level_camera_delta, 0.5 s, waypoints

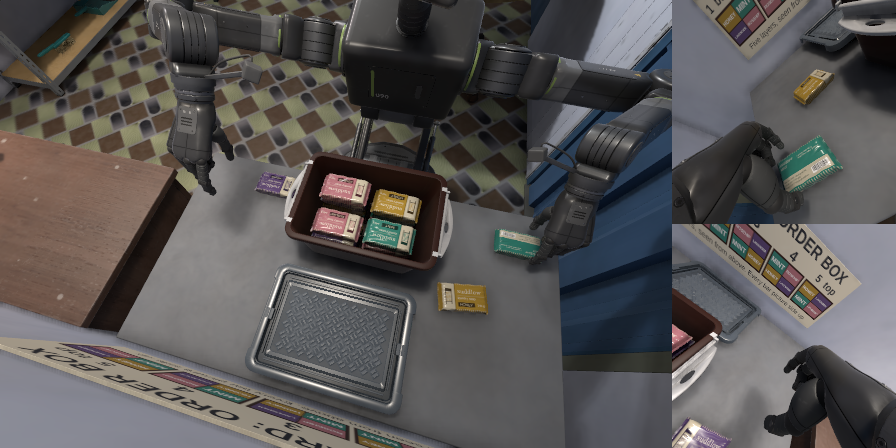R -243 476 339, 0 100 0, -27 0 -96, 46, tips 15 5 125, 15 88 125, 6 43 74, -10 40 66, -21 39 59. L 405 621 239, 0 100 0, 28 0 96, 46, tips 15 -5 124, 15 -88 125, 6 -43 74, -10 -40 66, -21 -39 59. Base. Camera 666, -3 90 42, 100 4 0

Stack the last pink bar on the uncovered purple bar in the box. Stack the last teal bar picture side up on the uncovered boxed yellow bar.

R499501501500500500499t500500500i500500500m500500499r500500500l500500499 L499521501500499500499t500499500i500500500m500500500r500499499l500500500 B500501500
